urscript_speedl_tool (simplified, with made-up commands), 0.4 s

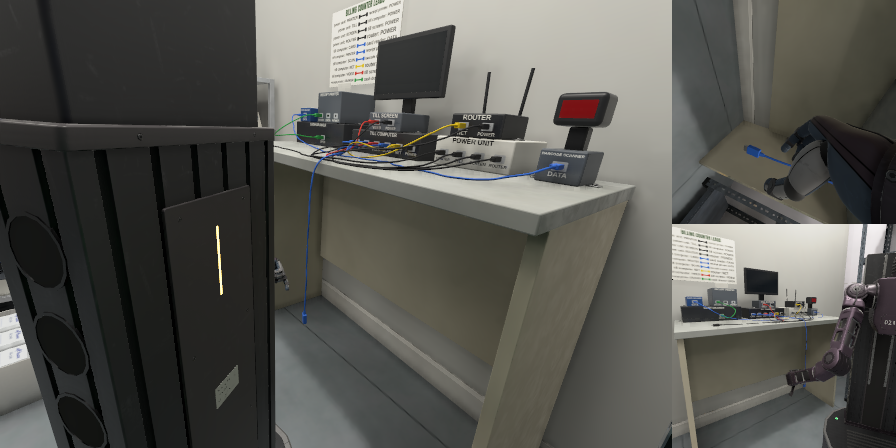R -137 447 757, 51 53 -68, 80 0 60, 25, tips 12 14 104, 12 66 105, 5 36 62, -8 34 56, -18 32 49. Base. Camera 939, 2 31 95, 100 -6 0

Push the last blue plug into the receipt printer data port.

speedl(in_tool([0.019, 0.033, 0.046, 0.02, 0.00, 0.01]), a=5)
rq_move(176)
set_thumb([0.000, 0.000, 0.000])
set_index([0.000, 0.000, 0.000])
set_middle([0.000, 0.000, 0.000])
set_ring([0.000, 0.000, 0.000])
set_little([0.000, 0.000, 0.000])
set_base([0.000, 0.000, 0.000])
